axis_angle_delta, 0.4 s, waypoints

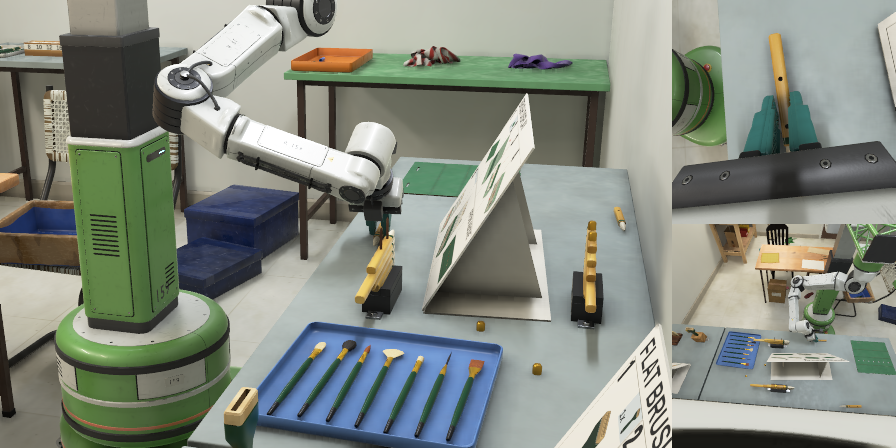R 524 -152 820, -5 59 -81, 100 7 0, 15. Base. Camera 874 -1752 1373, -25 91 -32, 97 26 -1

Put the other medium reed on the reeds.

position: 0.0 0.0 0.2; rotation: 0.20 0.02 -0.98 0.9; gripper: 0.0
base: 0.0 0.0 0.0
